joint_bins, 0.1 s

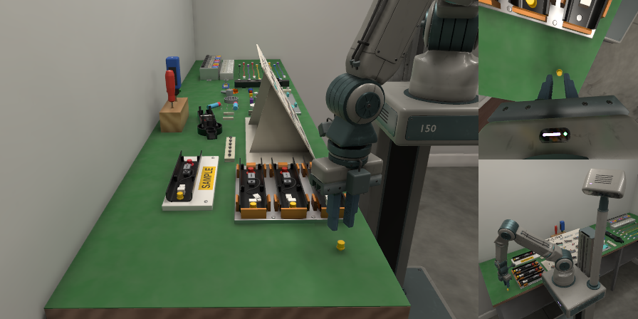R joints 26 47 -19 116 36 23 87, 394 -296 61, -1 0 -100, -34 94 0, 22. Torso joints 611. Base. Camera 995 -458 446, -91 -3 -40, -2 100 -1

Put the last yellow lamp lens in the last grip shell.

129 130 129 127 129 127 127 50 128 128 128 128
